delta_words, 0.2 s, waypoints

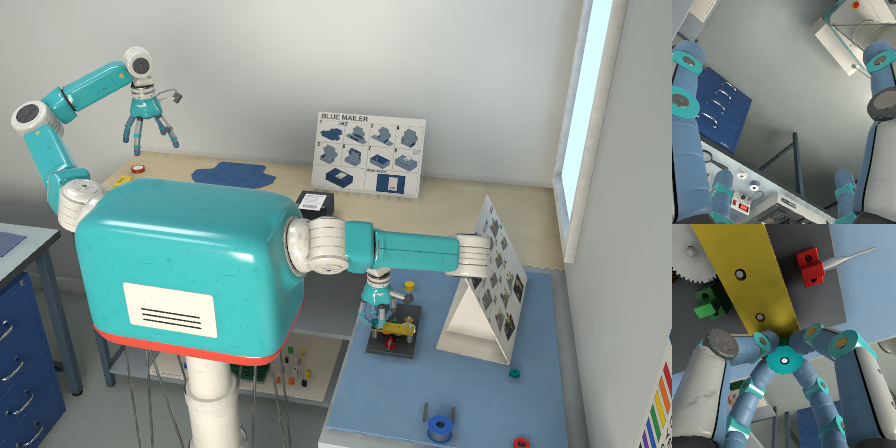R 106 1102 1419, -1 100 -1, -97 -1 -23, 18, tips 0 -14 122, 14 0 122, 0 18 122, -17 0 122. L -497 689 1665, 0 100 0, 97 0 -24, 126, tips 0 73 123, 73 0 123, 0 -73 123, -73 0 123. Base. Camera 1175, 0 49 87, 100 0 0

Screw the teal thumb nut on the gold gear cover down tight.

R left 1 up 1 cw 18 close 15t500528479i465500470m500463470r536500471 L right 0 B500500500
